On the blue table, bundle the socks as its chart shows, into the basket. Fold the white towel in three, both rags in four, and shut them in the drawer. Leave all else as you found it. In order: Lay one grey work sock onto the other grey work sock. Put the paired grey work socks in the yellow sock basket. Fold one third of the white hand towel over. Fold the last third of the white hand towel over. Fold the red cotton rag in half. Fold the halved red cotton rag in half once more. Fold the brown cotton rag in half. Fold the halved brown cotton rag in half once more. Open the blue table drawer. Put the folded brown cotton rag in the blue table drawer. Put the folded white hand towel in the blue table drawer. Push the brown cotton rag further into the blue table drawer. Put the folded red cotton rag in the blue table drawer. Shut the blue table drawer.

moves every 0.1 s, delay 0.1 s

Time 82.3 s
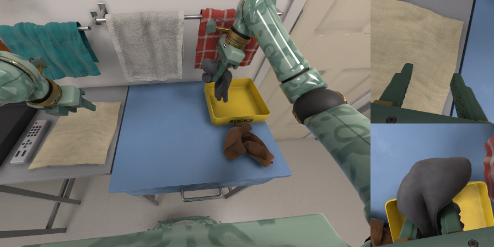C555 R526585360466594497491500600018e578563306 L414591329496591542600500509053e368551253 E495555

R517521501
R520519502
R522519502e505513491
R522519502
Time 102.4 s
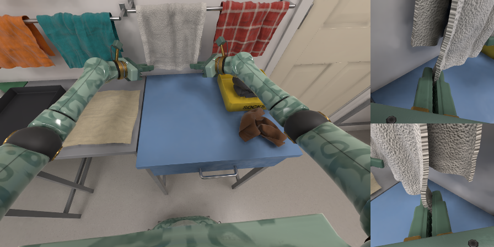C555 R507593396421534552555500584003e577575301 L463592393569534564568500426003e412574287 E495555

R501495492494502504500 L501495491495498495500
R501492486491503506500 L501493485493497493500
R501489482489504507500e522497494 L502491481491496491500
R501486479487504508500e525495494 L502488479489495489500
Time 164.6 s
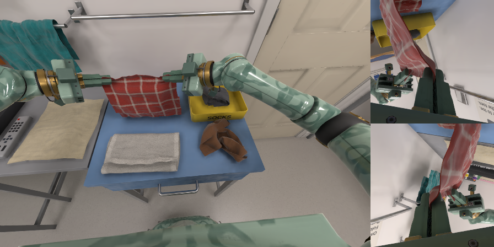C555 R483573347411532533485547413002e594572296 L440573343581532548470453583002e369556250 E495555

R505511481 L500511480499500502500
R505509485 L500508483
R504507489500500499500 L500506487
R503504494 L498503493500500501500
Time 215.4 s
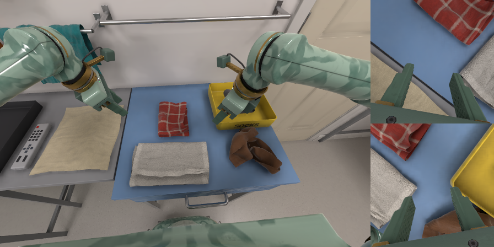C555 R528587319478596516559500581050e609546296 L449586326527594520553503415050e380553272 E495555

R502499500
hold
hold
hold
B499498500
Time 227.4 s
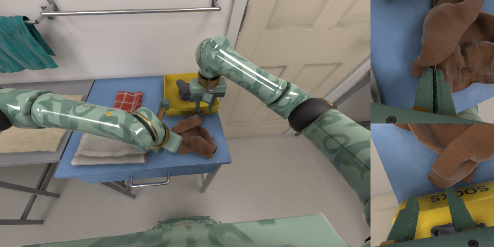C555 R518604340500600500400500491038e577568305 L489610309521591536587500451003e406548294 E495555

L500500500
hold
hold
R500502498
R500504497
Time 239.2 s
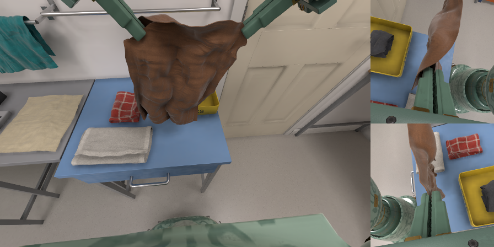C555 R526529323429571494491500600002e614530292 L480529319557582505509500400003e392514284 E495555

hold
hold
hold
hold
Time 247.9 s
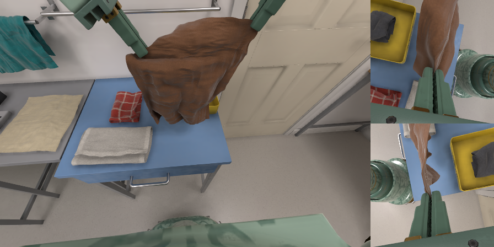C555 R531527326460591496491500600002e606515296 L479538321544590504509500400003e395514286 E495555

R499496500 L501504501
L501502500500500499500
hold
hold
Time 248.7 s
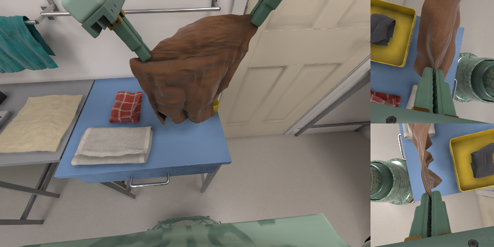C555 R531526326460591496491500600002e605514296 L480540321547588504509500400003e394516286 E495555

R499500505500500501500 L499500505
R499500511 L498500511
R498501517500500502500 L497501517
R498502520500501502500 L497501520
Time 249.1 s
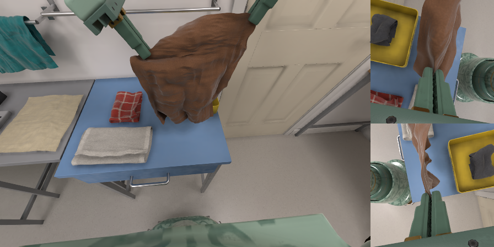C555 R530526330458591496491500600002e603515298 L479541326547588504509500400003e396517287 E495555

R497504521500501503500 L497502520
R497505519500500503500 L497503519
R498507515500500503500 L497504515
R499508510501500502500 L498504510
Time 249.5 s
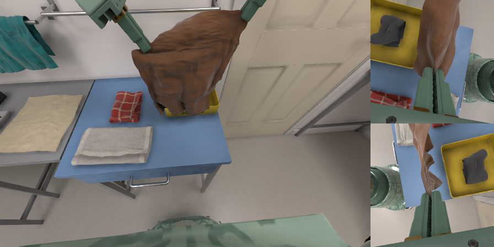C555 R529528338455589496491500600002e601517300 L478542333547588504509499400003e398518289 E495555

R499510505501501502500 L499506504
R500512500 L500510501
R500516498 L500515499
R500520498 L500520498
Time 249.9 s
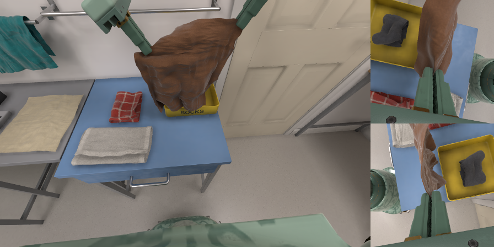C555 R529533340453588497492499600002e601521301 L478545335547588504509500400003e399520290 E495555

R500522498 L500523497
R501522497 L500524497
R501521497 L500522497
R501520496 L500520497
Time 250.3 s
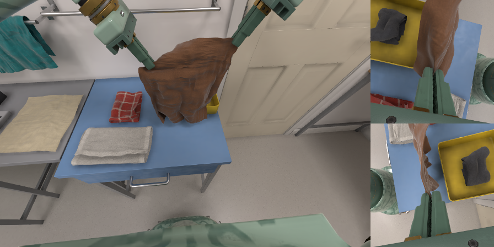C555 R529542339453588497492500600002e604527300 L478555334547588504509500400003e397526290 E495555

R500518495 L500518495
R500517493 L500517493
R501516491 L501517491
R502516490 L501517490
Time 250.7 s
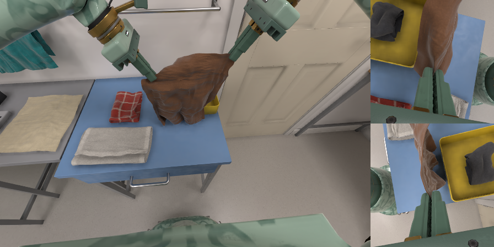C555 R529550337453588497492499600002e606532299 L478563332547588504509500400003e395531289 E495555

R501516489 L501516488
R501516487 L501516487
R501516486 L501515486
R501515485 L501515485
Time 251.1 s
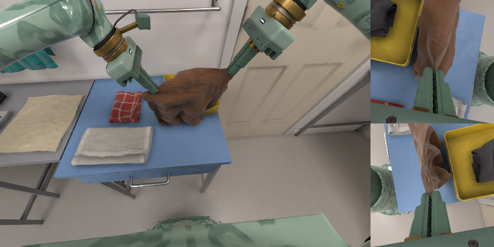C555 R530557332453588497492499600002e610536296 L478570327547588504509500400003e393535287 E495555

R502515485 L501515484e494504495
R502515484 L501515484
R502515484 L501515485
R501515485 L501516485
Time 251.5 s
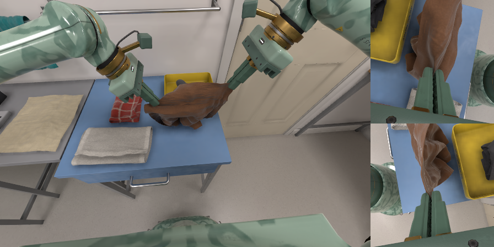C555 R530564325453588497492499600002e613540293 L479576321547588504509500400003e390537285 E495555

R501514486 L501515485
R501514485 L501514485
R502515485 L501514486
R502515486 L502515486
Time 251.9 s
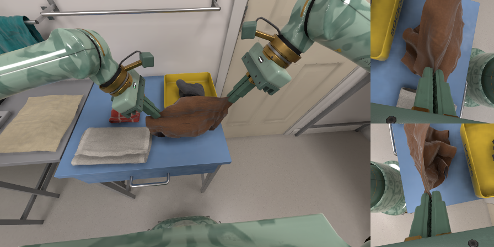C555 R531571319453588497492499600002e617544288 L479584314547588504509500400003e387542283 E495555

R502515486 L502515486
R501514486 L501514486
R501513486 L501514485
R501514485 L501514485
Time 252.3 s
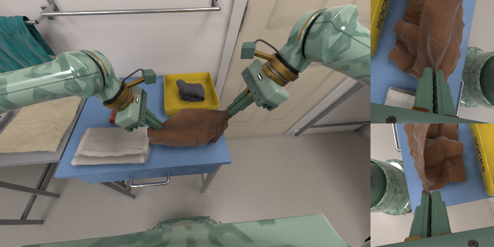C555 R531577314453588497492499600002e620546285 L480589309547588504509500400003e387545282 E495555

R501514485 L501514485
R502514485 L501514485
R501512486 L501513486
R501511487 L501511487
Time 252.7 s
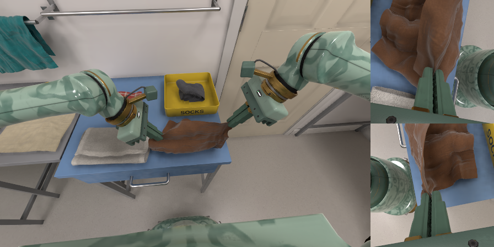C555 R532583307453588497492499600002e623549281 L480596302547588504509500400003e385549279 E495555

R501509489 L501509489
R501506492 L501507492
R501503496
L500501498
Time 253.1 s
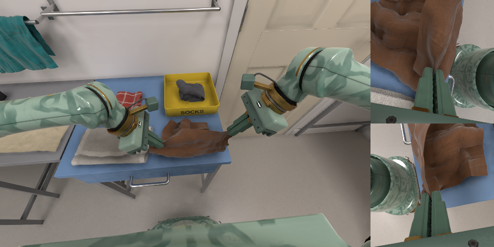C555 R532586304453588496491499600002e624550279 L481599299547588504509500400003e385551278 E495555

hold
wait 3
R500503499 L500502500
R500508499 L500504500
R500513500 L500507500
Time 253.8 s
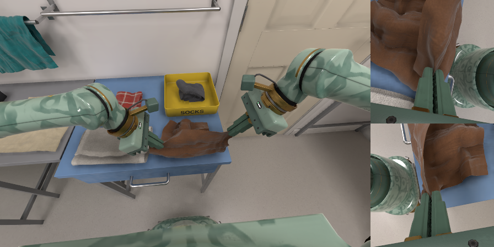C555 R532587304453588496491500600002e624550278 L481600299547588504509500400003e385552278 E495555

R499516501 L500509500501500501500
R499518502 L500511500
R499519502500500500500 L500511499
R499519503 L500510499
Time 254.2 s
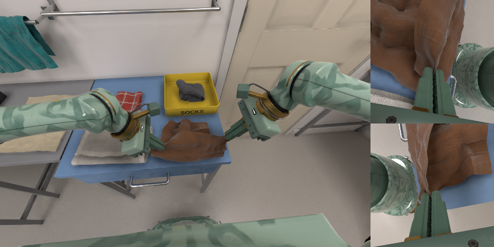C555 R532594304453588496491500600002e623554278 L481604299546588505509500400003e385554278 E495555

R499518504 L500509499
R499518504 L500509500
R499518505 L500509501
R499517507 L500509502
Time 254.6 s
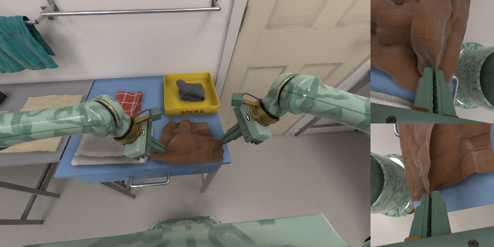C555 R531601306453588496491500600002e623557277 L481607299547588505509500400003e386556277 E495555

R499516509 L500508503
R498515510 L500507504
R498513510 L500506504
R499510509 L500505503
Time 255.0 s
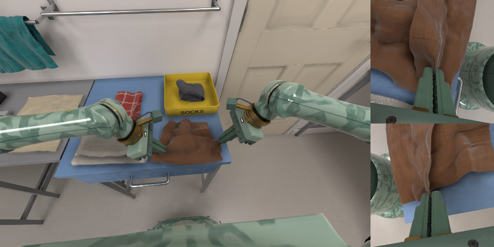C555 R531609309453588496491500600002e621560278 L481611300547588505509500400003e386558277 E495555

R499507507 L501503502
R500504504
R500501501 L500500500
hold
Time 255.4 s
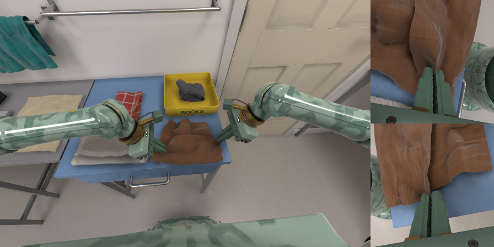C555 R531612312453588496491500600002e619562279 L481612301547588505509500400003e387559277 E495555

hold
R500499499500500500516 L500499500500500500515
hold
hold
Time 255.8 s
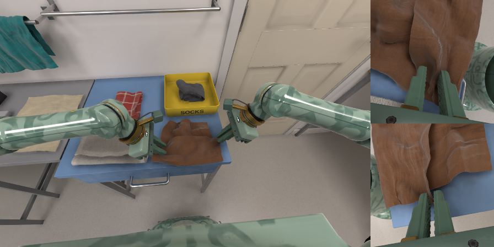C555 R531612312453588496491500600018e619562279 L481612302547588505509500400018e387559277 E495555

R500500500
R500500500500500500512 L500500499500500500513
hold
hold
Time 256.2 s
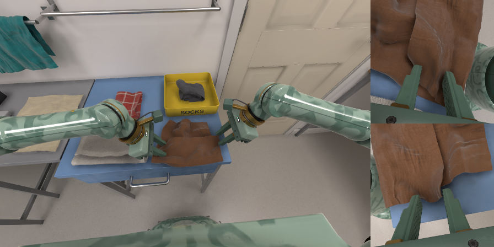C555 R531612312453588496491500600030e619562279 L481612301547588505509500400031e387559277 E495555

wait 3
R501498500500500500510 L499499501500500500510
R502497501 L497497501
R504492502 L494491502
R505487503 L492485503
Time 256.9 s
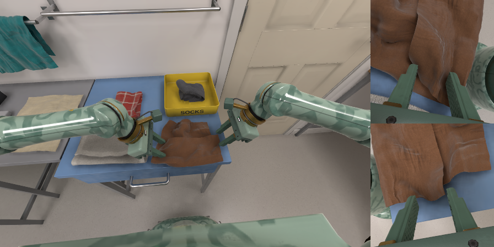C555 R531611313453588496491500600040e619562279 L480612302547588504509500400041e386559277 E495555

R505481504 L492479504
R504478504 L493476505
R503480505 L494479507
R501484506500500498500 L496483509500500501500
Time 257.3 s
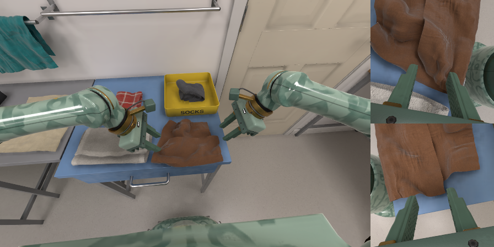C555 R533603315453588496491500600040e621558280 L477602304546588505509500400041e383552277 E495555

R498488508500500497500 L498487513499500503500
R496490510500500497500 L498490516499500504500
R495492513500500497500 L498492519500500504500
R493493515501500496500 L498493521500500504500
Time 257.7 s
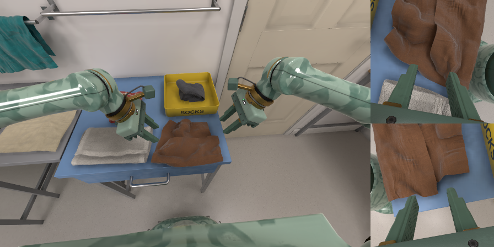C555 R532599318457590496491500600040e618556283 L476598310543590504509500400041e385549279 E495555

R491494516501500496500 L498494523500500503500
R490495515501500496500 L498496522500500503500
R491497513 L499497519500500503500
R493499509500500498500 L499498514
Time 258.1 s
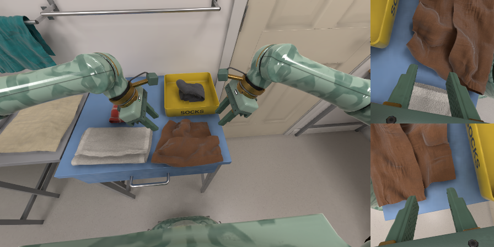C555 R528596325462592497491500600040e612555290 L475596319538592503509500400041e389546284 E495555

R496499505 L500499507
hold
L500500500
hold
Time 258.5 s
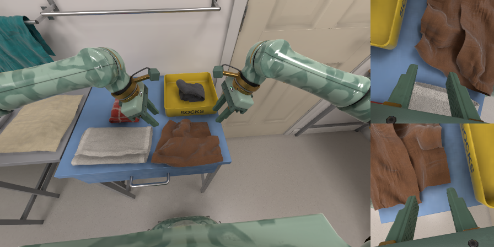C555 R527596327463593497491500600040e609555293 L475596322537593503509500400041e391545285 E495555

L500500500500500500510
R499500500 L502500501500497501500
R498500501 L503500502499493502500
R497500502500500499500 L505499504498490503500
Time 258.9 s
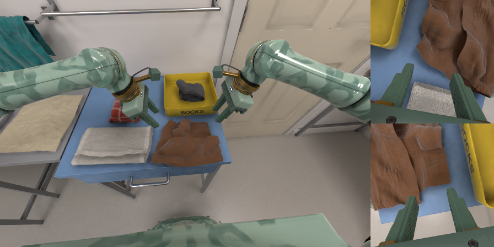C555 R527597327463593497491500600040e609555293 L475596323536593505514500401051e392545286 E495555

R497500503500500498500 L506500505498487503500
R496501504501500498500 L507501505497485504500
R496502504501500498500 L507501505497484504500
R495502503500500498500 L507501505497483504500
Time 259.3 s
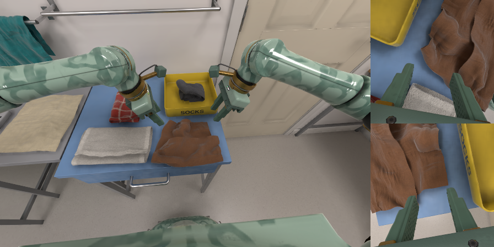C555 R525597329465594497491500600040e607555295 L478597325530595507531497405051e395543289 E495555

R495502503500500498500 L506502505497483504500
R496503503500500498500 L506502504497483504500
R496504502501500498500 L506502504498483504500
R496505502501500498500 L506503503498483504500
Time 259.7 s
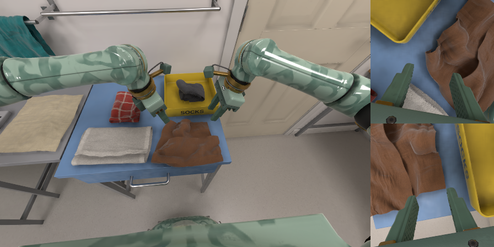C555 R523599330468595497491500600040e604555298 L481598327521597510557496418051e402539294 E495555

R496505502500500498500 L505504503497484504500
R496505502500500498500 L504504503497484504500
R496505501500500498500 L504504502497483504500
R496506500501500498500 L505504501497483504500
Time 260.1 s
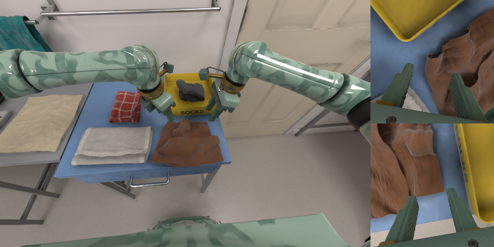C555 R521601331471596497491500600040e601556299 L482600329513599510575497434051e409536297 E495555

R496507500501500498500 L505505500497483504500
R496508500500500498500 L504506500497485504500
R496509500500500498500 L503506500498487504500
R496512499 L504509500499492502500
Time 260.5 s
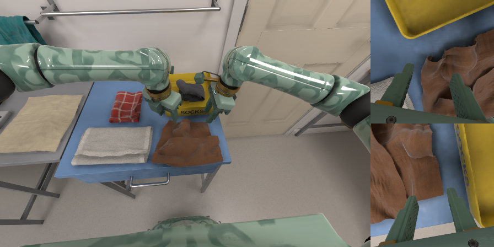C555 R520604332474596498491500600040e599557300 L484602329506599508587499450051e414534299 E495555

R496515499 L503513500
R497515499 L503513499
R498512499 L502509499500500500500
R499506499 L501505499
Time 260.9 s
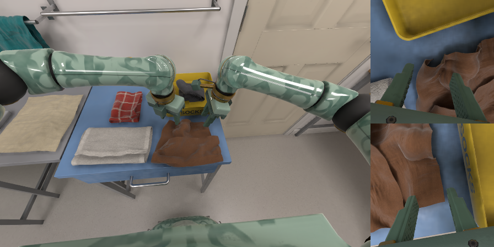C555 R519610331474597498491500600040e597560300 L485607329504600508589500455051e417536300 E495555

hold
R500500500
hold
L500499500500500500494
R499500499 L498500501
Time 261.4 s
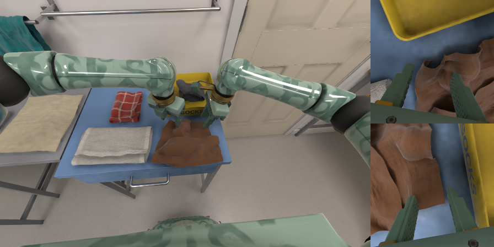C555 R518611331474597498491500600040e597561300 L485608329504600508589500455051e417537300 E495555

R498502499 L496502502
R497504499 L495504503
R497506499 L495506503
R498508499 L497508501
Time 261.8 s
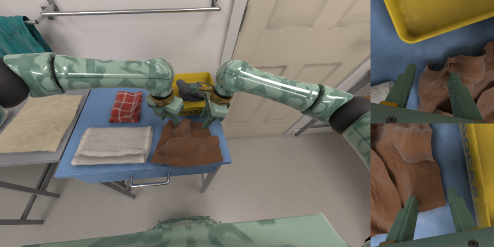C555 R518613331474597498491500600040e596561300 L484609330504600508589500455045e417538300 E495555

R499509500 L499510500
R500510500 L500511499
R500511500 L500511500
R500510499 L500509500
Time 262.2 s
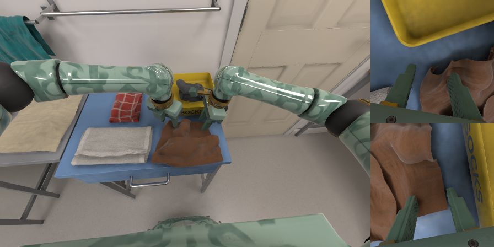C555 R517617331474597498491500600040e595564299 L483614330504600508589500455045e417541300 E495555

R500506500 L500507499
R500503500
hold
hold
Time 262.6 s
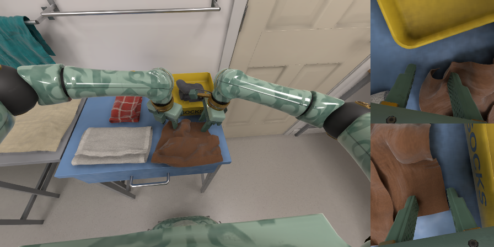C555 R517619331474597498491500600040e595565299 L483616330504600508589500455045e417542300 E495555

hold
hold
L500500501
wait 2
L500499500
hold
R500502499500501500490 L500499500500500500492
R500502499500501500490
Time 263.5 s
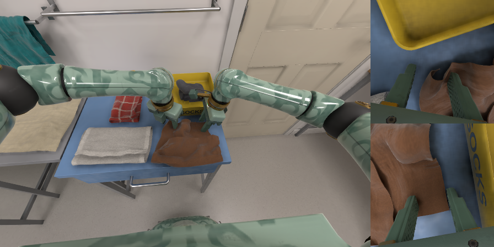C555 R517619331474597497491500600040e595565299 L483616331504600508589500455045e417542300 E495555

hold
R500502500501500500503
R500502500501500500496 L500500500500500500493
hold
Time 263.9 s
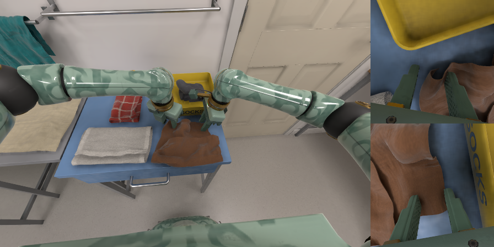C555 R517619331474597498492500600033e595565299 L483616331504600508589500455037e417542300 E495555

hold
hold
R500502500500500500492 L500500500500500500493
hold
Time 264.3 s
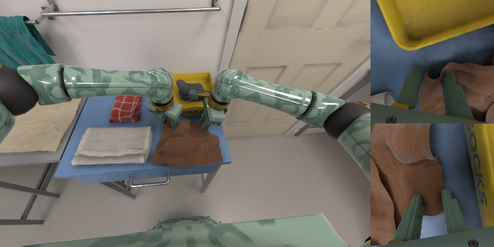C555 R517619331474597498492500600026e595565299 L483616331504600508589500455030e417542300 E495555

hold
hold
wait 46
R500502500500500500493 L500499499500500500490
L500499499500500500490
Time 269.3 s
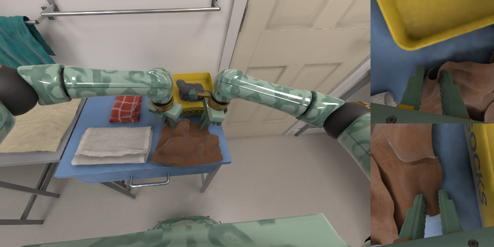C555 R517619331474597498492500600019e595565299 L483616331504600508589500455020e417542300 E495555

hold
hold
R500502499500500500495 L500500500500500500496
hold
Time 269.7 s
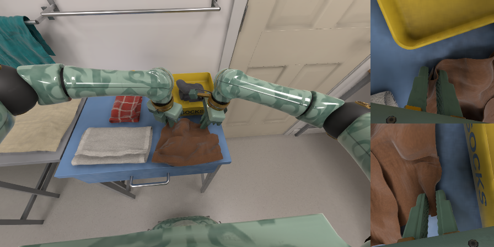C555 R517619331474597498492500600010e595565299 L483616331504600508589500455011e417542300 E495555

hold
hold
R500502500500500500495
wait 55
R501500499 L499498500501502500500
R501498498 L499496499502503499500
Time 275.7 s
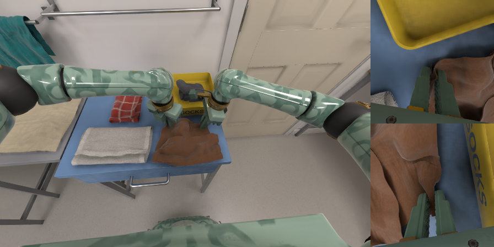C555 R517619331474597498492500600010e595565299 L483616331504600508589500455009e417542300 E495555

R502494497 L499493498502505498500
R502490496 L499491497503507498500
R503488497 L499490497504508498500
R503489497 L499490497504508498500
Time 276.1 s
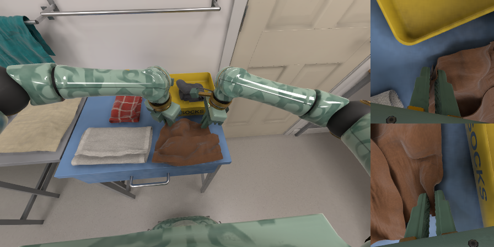C555 R518616330474597498492500600010e596564299 L483613330507599511585500447009e414542299 E495555

R502489497 L499491497503508498500
R502490496 L499491498503508498500
R502491497 L500493498503506498500
R501494498 L500495498502504499500
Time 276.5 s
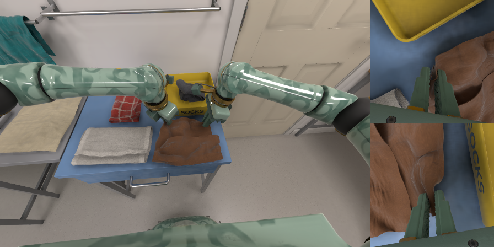C555 R519612329474597498492500600010e598561299 L483609329512598515578500438009e410541297 E495555

R501497499 L500497498
hold
hold
hold
R501494498 L499495497501503499500
